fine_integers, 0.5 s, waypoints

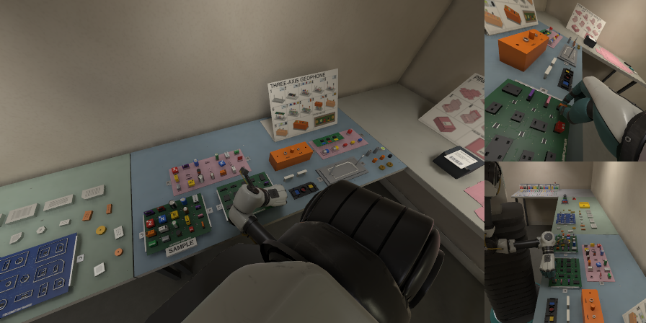R 235 -393 36, 11 -24 -96, -40 -90 18, 0, tips 15 42 123, 16 55 126, 7 45 63, -10 43 56, -22 42 51. Base. Head -41 52. Camera 45 -51 737, 47 -41 -78, -66 -75 0
23522,-39324,3582,28577,-5814,2305,0,1484,4234,12278,1610,5532,12561,650,4475,6303,-1014,4284,5579,-2188,4215,5066,0,0,0,-7200,8995

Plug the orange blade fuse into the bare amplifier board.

22889,-39144,2509,28682,-5822,2182,0,2122,7633,10294,2521,1698,10100,646,4471,6283,-1038,4316,5646,-2147,4219,5058,-7,10,3,-7196,8995
